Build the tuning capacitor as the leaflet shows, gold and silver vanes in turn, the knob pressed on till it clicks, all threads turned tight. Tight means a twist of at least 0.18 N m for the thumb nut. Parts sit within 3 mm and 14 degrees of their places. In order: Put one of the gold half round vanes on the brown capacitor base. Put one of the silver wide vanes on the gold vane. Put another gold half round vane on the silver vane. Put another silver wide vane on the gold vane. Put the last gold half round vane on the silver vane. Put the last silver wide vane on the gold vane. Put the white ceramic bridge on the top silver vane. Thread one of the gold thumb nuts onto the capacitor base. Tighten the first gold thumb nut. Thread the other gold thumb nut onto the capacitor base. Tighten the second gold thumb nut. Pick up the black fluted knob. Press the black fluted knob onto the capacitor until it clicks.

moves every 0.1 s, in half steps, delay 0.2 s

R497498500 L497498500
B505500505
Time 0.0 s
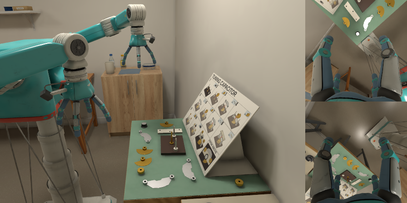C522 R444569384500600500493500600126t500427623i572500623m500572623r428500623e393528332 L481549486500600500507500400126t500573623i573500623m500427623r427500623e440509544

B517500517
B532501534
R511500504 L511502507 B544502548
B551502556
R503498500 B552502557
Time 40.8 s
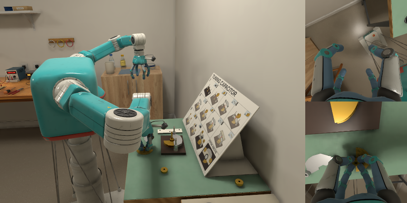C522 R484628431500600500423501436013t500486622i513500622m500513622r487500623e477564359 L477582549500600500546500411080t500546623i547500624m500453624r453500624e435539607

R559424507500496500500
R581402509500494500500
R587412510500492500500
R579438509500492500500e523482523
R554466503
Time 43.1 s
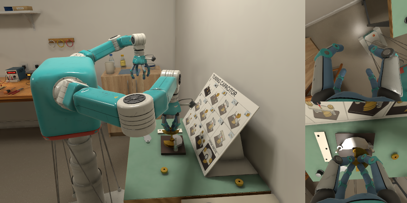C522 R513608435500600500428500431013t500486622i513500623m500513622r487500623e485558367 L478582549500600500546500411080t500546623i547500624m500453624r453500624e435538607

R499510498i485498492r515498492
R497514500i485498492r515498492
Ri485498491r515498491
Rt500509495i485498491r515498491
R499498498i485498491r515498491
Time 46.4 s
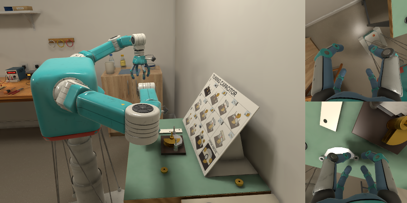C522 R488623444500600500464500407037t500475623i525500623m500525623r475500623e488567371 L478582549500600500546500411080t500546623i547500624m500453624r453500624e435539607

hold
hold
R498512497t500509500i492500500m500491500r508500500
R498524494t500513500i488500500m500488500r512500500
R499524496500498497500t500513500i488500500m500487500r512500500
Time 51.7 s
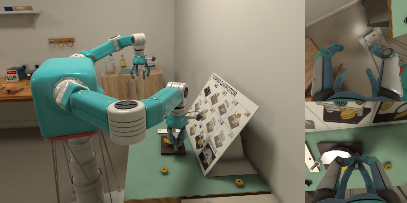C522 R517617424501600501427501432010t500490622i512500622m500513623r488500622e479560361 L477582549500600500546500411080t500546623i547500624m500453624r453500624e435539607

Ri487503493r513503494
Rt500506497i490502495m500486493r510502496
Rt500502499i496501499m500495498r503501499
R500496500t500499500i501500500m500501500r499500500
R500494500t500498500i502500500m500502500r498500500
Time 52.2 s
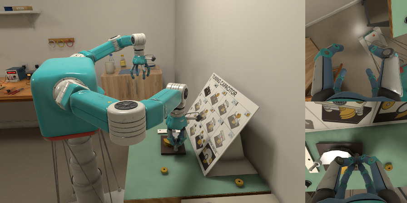C522 R517617424501600501427501432010t500490622i512500622m500514623r488500622e479560361 L477582549500600500546500411080t500546623i547500624m500453624r453500624e435539607

R500490500t500497499i503500499m500503499r497500499
R498474501500498500500t500496499i504500499m500503499r496500499
R499456508500490500500t500487500i512500500m500512499r487500500
R496436534500462500500t500479501i520500501m500519500r479500501
R494428563501430502500t500474501i526500501m500525500r474500501e538484541 Le500500500
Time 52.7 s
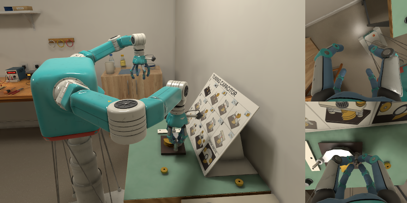C522 R518614424501600501428501431019t500485622i516500622m500518622r484500622e479559361 L478582549500600500546500411080t500546623i547500624m500453624r453500624e435539607

R493446587501406502500t500480501i521500501m500519501
R491474599498392501500
R491492601497384500500
R493502600500386500500
R492526593500394500500
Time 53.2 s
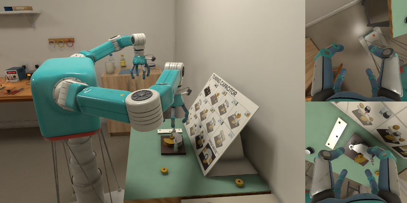C522 R516602442500600501486501401072t500457623i542500623m500543623r458500623e490558374 L478582549500600500546500411080t500546623i547500624m500453624r453500624e435539607

R492554580500406500500
R495580555500436500500
R497592528500466500500
R496570508502486499500
R497536500
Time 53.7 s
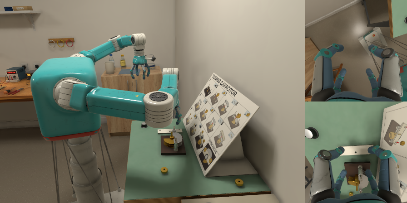C522 R514615465500600500569500428075t500456623i544500623m500544623r456500623e499566393 L478582549500600500546500411080t500546623i547500624m500453624r453500624e435539607

R499512498
hold
hold
hold
hold
R496512498t500509500i492500500m500492500r508500501
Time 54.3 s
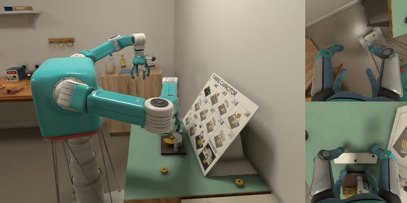C522 R514623466500600500572500430075t500456623i544500623m500544623r456500623e499572394 L478582549500600500546500411080t500546623i547500624m500453624r453500624e435539607

R495528497t500512500i488500500m500488500r512500501
R496528495498500501500t500512500i488500500m500488500r512500500
R498516497t500513500i487500500m500487500r513500500
R497506500t500502499i497500499m500497499r503500499
Rt500504497i492500497m500494497r507500497
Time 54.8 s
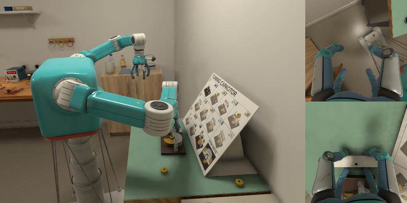C522 R514628465500600500571500430055t500466624i535500624m500535624r465500624e498574393 L478582549500600500546500411080t500546623i547500624m500453624r453500624e435539607

Rt500508496i487500495m500488495r513500495
Rt500511496i485500495m500486495r515500495
Ri486500496
Rt500509497
R499498498
R499482498
R498458497500504500500
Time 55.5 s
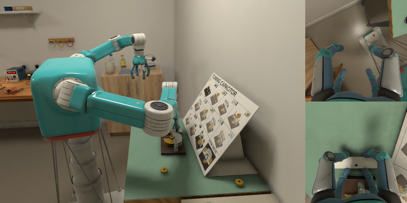C522 R514628465500600500571500430046t500470622i531500622m500530622r470500622e498575393 L477582549500600500546500411080t500546623i547500624m500453624r453500624e435539607

R497422492502514499500
R495400484500530500500
R493412465500558500500
R491438446500584500500
R490468436500596500500
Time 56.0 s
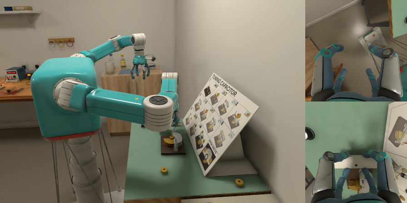C522 R513615463500600500563500422046t500470622i531500622m500530622r470500622e499568392 L478582549500600500546500411080t500546623i547500624m500453624r453500624e435539607

R489488435500600500500e471480444
R489496437500602500500e467482442
R489496437499600498500e465482446
R490496442498592501500
R490496449500582500500
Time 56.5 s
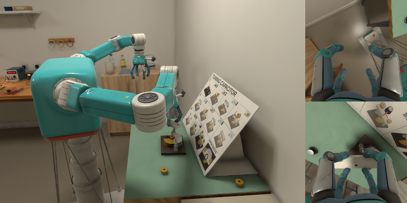C522 R512607449500600500492500400046t500470622i531500622m500530622r470500622e492561377 L478582549500600500546500411080t500546623i547500624m500453624r453500624e435539607

R493498465500556500500
R496498482500530500500
R499496493
hold
hold
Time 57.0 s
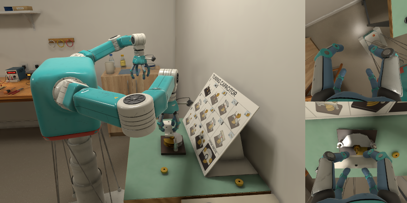C522 R510607436500600500430500429046t500470622i531500622m500530622r470500622e485558367 L477582549500600500546500411080t500546623i547500624m500453624r453500624e435539607

hold
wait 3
R510502500499502498500
R520506499
R524506499502500499500i487499496m499488496r514499495
R522506498i487499496m499488496r514499495
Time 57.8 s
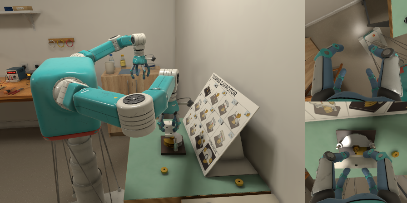C522 R510607436500600500428500431046t500470622i531500622m500530622r470500622e485558367 L478582549500600500546500411080t500546623i547500624m500453624r453500624e435539607

R512504498i487499496m499488496r514499495
R503506500i487499496m499488496r514499495
R498510501i487499497m499488497r514499496
R497514500i487499497m499488497r514499496
R499510498i487499496m499488496r514499495
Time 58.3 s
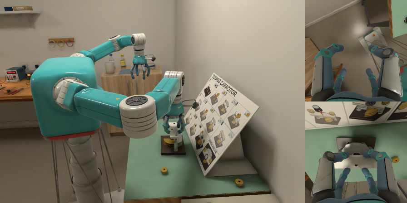C522 R516609436500600501428501431046t500470622i531500622m500530622r470500622e486559369 L478582549500600500546500411080t500546623i547500624m500453624r453500624e435539607

Rt500509498i487499496m499488496r514499496
Ri487499496m499488496r514499496
Ri487499496m499488496r514499496
Rt500509497i487499496m499488496r514499495
R497506500i487498496m499488496r514499495
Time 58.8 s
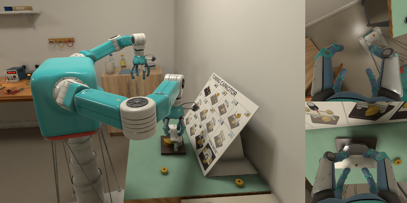C522 R516612436500600501428501431046t500470622i531500622m500530622r470500622e486561368 L478582549500600500546500411080t500546623i547500624m500453624r453500624e435539607

R497516500i487498496m499488496r514498495
R497518500i487498496m499488496r514498495
R499512498i487498496m499488496r514498495
Ri487498496m499488496r514498495
Ri487498496m499488496r514498495
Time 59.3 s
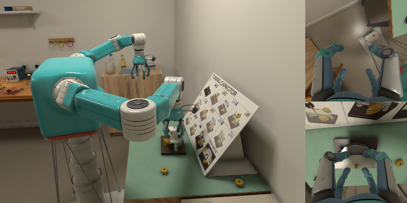C522 R515615436500600501428501431046t500470623i531500622m500530622r470500622e486562368 L478582549500600500546500411080t500546623i547500624m500453624r453500624e435539607

Ri487498496m499488496r514498495
Ri487498496m498488496r514498495
R498500501t500507498i490499497m499491497r510499497
Rt500502499i497500499m500497499r504500499
R499498498t500499500i501500500m500501500r499500500
R499496498t500498500i502500500m500502500r498500500
R498492501t500497500i503500500m500503500r497500500
R498484501
R496476498500498500500
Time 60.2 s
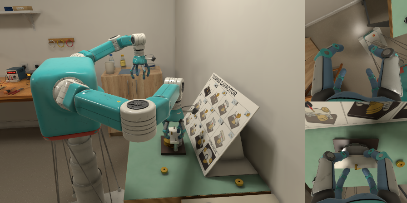C522 R515615436500600501428501431049t500469623i532500622m500531622r468500622e486562368 L477582549500600500546500411080t500546623i547500624m500453624r453500624e435539607

R488464489500486500500t500499500m500501500
R477454475500466500500t500499500m500502500r499500500
R455460449500434500500i501500501m500502501r499500501
R436476428500404500500t500499501r499500501
R424504417500390500500
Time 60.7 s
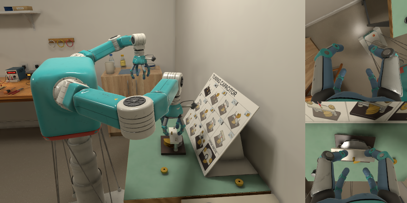C522 R513608433500600501436501423055t500466623i535500622m500534622r466500622e483558366 L478582549500600500546500411080t500546623i547500624m500453624r453500624e435539607

R422530414500386500500
R425546414500384500500
R427550415500384500500
R431550419498392501500
R437542430498408501500
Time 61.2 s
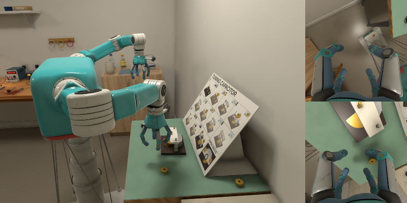C522 R495612412501600501529500404058t500465624i536500623m500536623r465500623e458544349 L478582549500600500546500411080t500546623i547500624m500453624r453500624e435539607

R457528452500436500500
R479514476500466500500e476484501
R493504491500486500500
hold
hold
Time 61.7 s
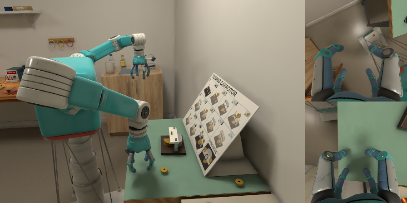C522 R482622397500600500583500444058t500465624i536500623m500536623r465500623e442530349 L477582549500600500546500411080t500546623i547500624m500453624r453500624e435539607

R500498500500500500500
hold
hold
hold
R510498500t500506500i495500500m500495500r505500500
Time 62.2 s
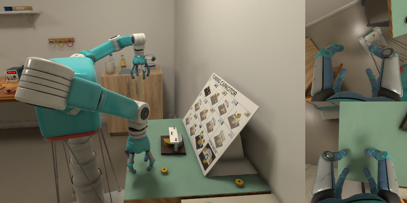C522 R482622396500600500585500447058t500465624i536500623m500536623r465500623e441530349 L478582549500600500546500411080t500546623i547500624m500453624r453500624e435539607

R524498499
R550498499t500505500i494500500m500495500r505500500
R572498497t500503499i496500499m500496499r504500499
R579498496t500507497i490500497m500491497r510500497
R570496498t500501500i499500500m500498500r501500500
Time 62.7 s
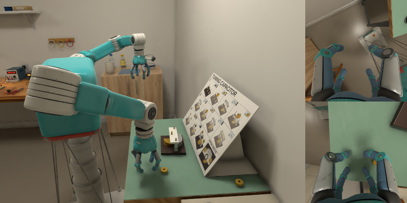C522 R489622396500600501585500447047t500471623i530500623m500531623r470500623e445533348 L477582549500600500546500411080t500546623i547500624m500453624r453500624e435539607

R547496498497498500500
R524498499t500497501
R507498499500500500500
Rm500501500
hold
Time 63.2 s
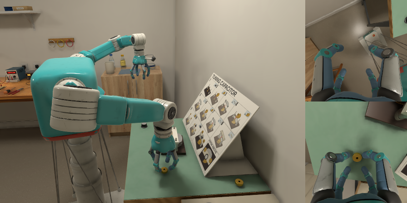C522 R503622396500600500585500448042t500472623i528500623m500528623r472500623e454543348 L478582549500600500546500411080t500546623i547500624m500453624r453500624e435539607

hold
hold
R502514499t500508500i492500500m500492500r508500500
R503528500499500498500t500511500i488500500m500488500r512500500
R500526500t500512500i488500500m500488500r512500500
R499516498t500505500i495500499m500495499r505500499
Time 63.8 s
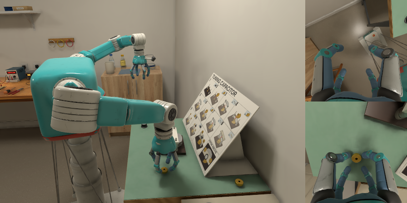C522 R503624396500600500585500447036t500475623i525500623m500525623r475500623e454544348 L477582549500600500546500411080t500546623i547500624m500453624r453500624e435539607

R499506498t500504498i493500497m500493497r507500497
Rt500508495i486500493m500486493r513500493
R500500500t500510494i484500492m500484492r515500492
Rt500509495i486500493m500487493r513500493
Rt500508496
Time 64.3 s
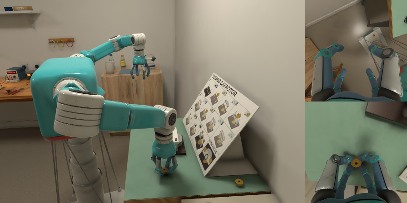C522 R504628396500600500585500447020t500483622i517500622m500517622r483500622e456546348 L478582549500600500546500411080t500546623i547500624m500453624r453500624e435539607

Rr513500494
R498496501
R500486503500498500500
R502470512500492500500
R511448543500468500500
R521430581501444502500
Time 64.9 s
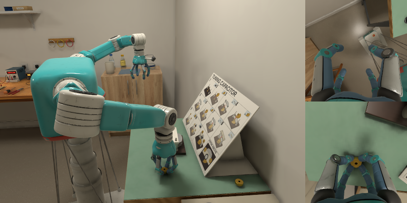C522 R504627396500600500585500448020t500483622i517500622m500517622r483500622e456546348 L478582549500600500546500411080t500546623i547500624m500453624r453500624e435539607

R530422609501422502500e580538536
R536422622500410500500
R536426629500406500500t500509495m500486493r514500493
R535436628500408500500t500511495i484500491m500484492r516500492
R532460618500414500500t500512494i482500490m500482491r518500491
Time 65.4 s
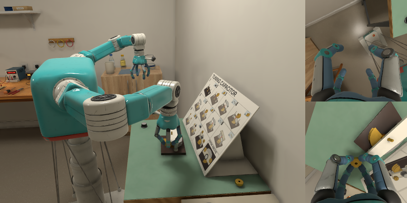C522 R510610418500600500600500501020t500483622i517500622m500517622r483500622e471553355 L478582549500600500546500411080t500546623i547500624m500453624r453500624e435539607

R527488601500426500500i481500489m500481490r519500490
R516504569500448500500t500513493
R509508537502472499500t500508496i487500494m500488494r512500494
R503506513502490499500
hold
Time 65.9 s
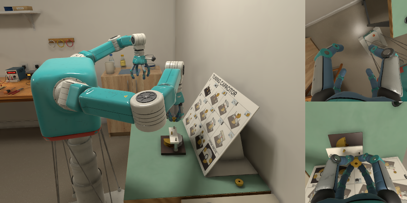C522 R517601445500600500577500564020t500484622i516500622m500517622r483500622e493560378 L478582549500600500546500411080t500546623i547500624m500453624r453500624e435539607

hold
hold
hold
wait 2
R498508497
R498518497
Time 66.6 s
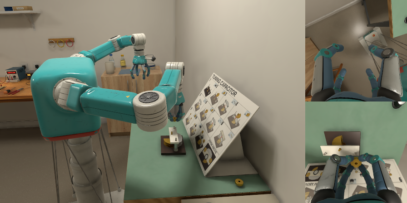C522 R518603448500600500572499569020t500483622i517500622m500517622r483500622e494561380 L478582549500600500546500411080t500546623i547500624m500453624r453500624e435539607

R498520497498500501500
R496516498
R498512497
R499508498
R499510498
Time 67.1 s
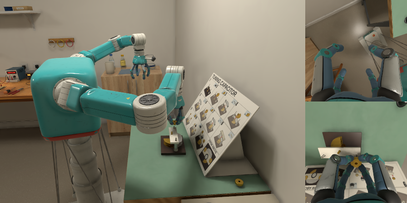C522 R518607448500600500572500569020t500483622i517500622m500517622r483500622e493563379 L478582549500600500546500411080t500546623i547500624m500453624r453500624e435539607

R497514500
R497510500
hold
hold
hold
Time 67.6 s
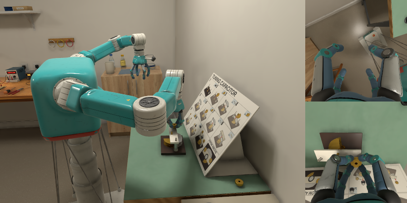C522 R517611448500600500572500569020t500483622i517500622m500517622r483500622e493565379 L478582549500600500546500411080t500546623i547500624m500453624r453500624e435539607

R499504498500512500500t500510495i485499492m500486493r514499493
R499508498500528500500r514499493
R499506498500562500500m500485493
R498502497499594498500t500512494i482499490m500483491r517499491
R498502497499608498500t500513493i480499489m500481490r519499490
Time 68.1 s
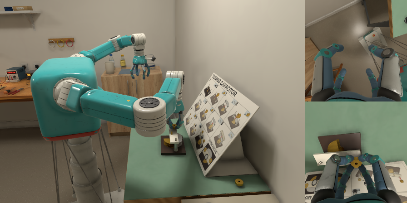C522 R517612448500600500582500558020t500483622i517500622m500517622r483500622e493565379 L477582549500600500546500411080t500546623i547500624m500453624r453500624e435539607

R499502498500612500500t500515492i478499487m500478488r521499488
R499502498500612500500
R499502498500614500500
R497502500500612500500i478499487m500479488r521499488e500494500
R497502500499612498500
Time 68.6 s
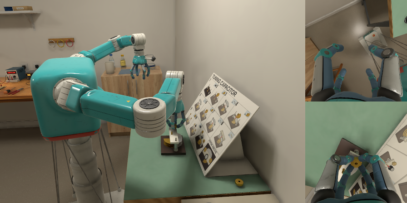C522 R517612448500600500596500473019t500484622i516500622m500516622r484500622e493566379 L477582549500600500546500411080t500546623i547500624m500453624r453500624e435539607

R497502500499614498500
R497502500500612500500
R499502498500612500500
R499502498500612500500
R497502500499614498500
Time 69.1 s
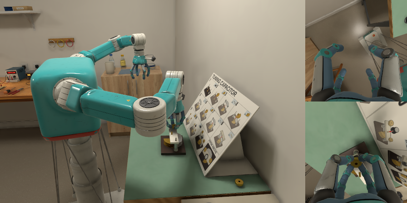C522 R517612448500600500516500401019t500484622i516500622m500516622r484500622e493565379 L478582549500600500546500411080t500546623i547500624m500453624r453500624e435539607

R497502500499614498500
R499502498500614500500
R499502498500612500500
R499502498500612500500
R499502498499612498500
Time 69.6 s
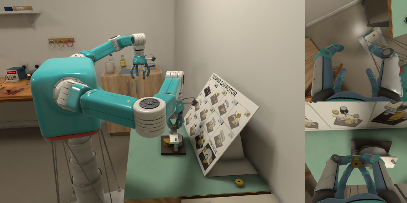C522 R517612448500600500423500436019t500484622i516500622m500516622r484500622e493566379 L477582549500600500546500411080t500546623i547500624m500453624r453500624e435539607

R499502498499614498500
R499502498500614500500
R499502498500612500500
R499500498499612498500
R499500498499612498500
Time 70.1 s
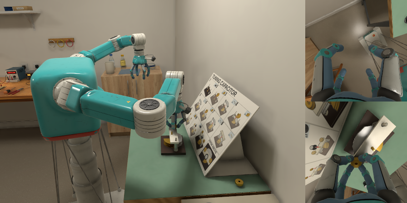C522 R518612448500600500406500533019t500484622i516500622m500517622r484500622e493567379 L477582549500600500546500411080t500546623i547500624m500453624r453500624e435539607

R499502498500612500500
R499502498500612500500
R499500498500606500500
R499500498500568500500
R499502498500526500500
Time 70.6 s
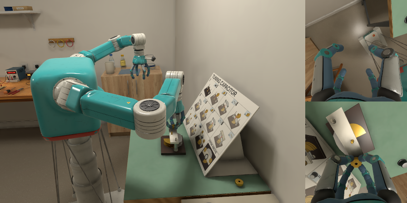C522 R517612448500600500469500595019t500484622i516500622m500517622r484500622e493567379 L477582549500600500546500411080t500546623i547500624m500453624r453500624e435539607

hold
hold
R499498498t500512494i483499491m500484492r516499492
R499494498500498500500t500504498i494500498m500494498r506500498
R499492498500484500500t500499500i501500500m500501500r499500500
R499492498500464500500t500498500i502500500m500502500r498500500
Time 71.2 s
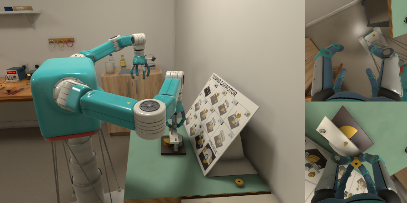C522 R517612448500600500499500600020t500484622i517500622m500517622r483500622e493568379 L478582549500600500546500411080t500546623i547500624m500453624r453500624e435539607

R497492500500430500500t500497500i503500500m500502500r497500500
R498494501500400500500t500496500i503500500m500503500r496500500
R498496501500386500500i503500499m500503499
R498498501500384500500t500497500i503500500m500503500r497500500
R497498500500382500500t500497500i503500500m500503500r497500500
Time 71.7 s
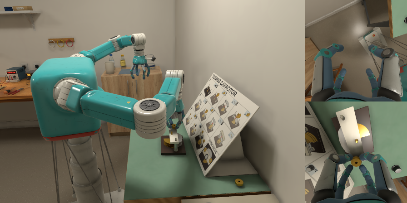C522 R518611448500600500443500582028t500479622i521500623m500521623r479500622e493567379 L478582549500600500546500411080t500546623i547500624m500453624r453500624e435539607

R499498498501382502500t500497501i503500501
R499498498500382503500m500502501r498500501
R499498498500382500500
R498496501500382500500
R497496500500384500500
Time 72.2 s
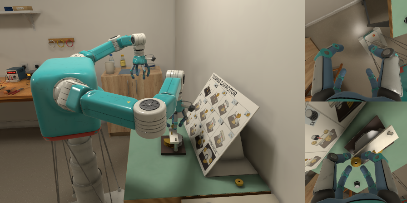C522 R518611448500600500400500499035t500475623i524500623m500524622r476500623e493567379 L478582549500600500546500411080t500546623i547500624m500453624r453500624e435539607

R497498500500384500500
R499498498501382502500
R500498500501382502500
R500496500500382500500
R497496500500384500500
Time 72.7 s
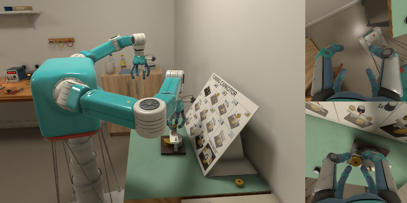C522 R517611448500600500454500411036t500475623i524500623m500525623r475500623e493566379 L478582549500600500546500411080t500546623i547500624m500453624r453500624e435539607

R497498500501384502500
R497498500501382502500
R499498498500382500500
R499496498500382500500
R500496500500384500500
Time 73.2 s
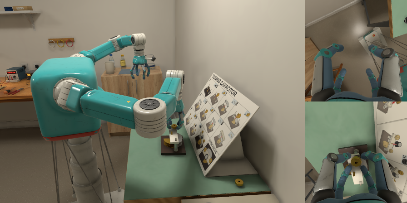C522 R517611448500600500557500418036t500475623i525500623m500525623r475500623e493566379 L478582549500600500546500411080t500546623i547500624m500453624r453500624e435539607

R498498501500384500500
R497498500501382502500e500492500
R497498500501382502500
R499496498500382500500
R499498498500384500500
